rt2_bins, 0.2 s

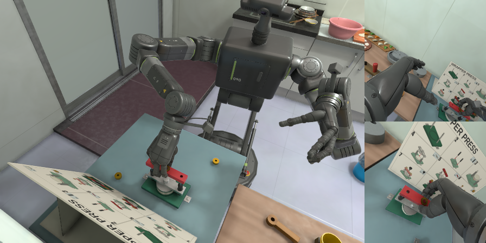R 640 -173 906, 0 0 -100, 99 -15 0, 22, tips 15 26 124, 24 63 125, 6 63 125, -10 42 56, -22 42 51. L 533 158 1095, 55 -73 -40, -82 -57 -9, 96, tips 15 12 123, 21 -106 124, 4 -106 125, -13 -107 122, -28 -104 102. Camera 998 -26 1515, -68 -20 -71, -34 94 6

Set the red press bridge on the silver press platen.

0 128 128 125 130 129 128 236 128 128 128 128 128 128 128 128 128 128 128 128 128 128 128 128 128 128 128 128 128 0 128 128 128 128 128 128 128 128 128 128 128 128 128 128 128
